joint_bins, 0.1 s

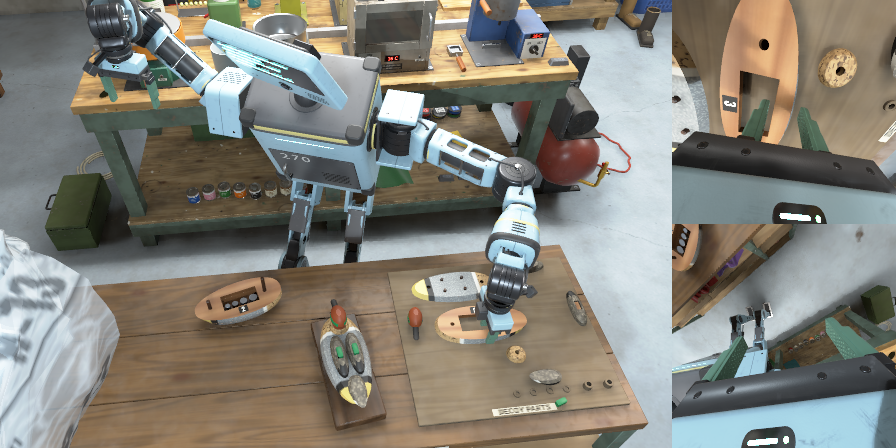R joints 36 130 29 98 -40 114 -153, 308 -392 444, 0 0 -100, 0 -100 0, 110. L joints 115 76 -92 81 90 -85 115, 483 573 40, 0 0 -100, 94 35 0, 41. Torso joints 398. Base. Camera 1264 416 1221, -65 -19 -74, -27 96 -1

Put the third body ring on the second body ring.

128 128 128 128 128 128 128 255 126 128 128 127 128 130 128 94 128 128 128 128
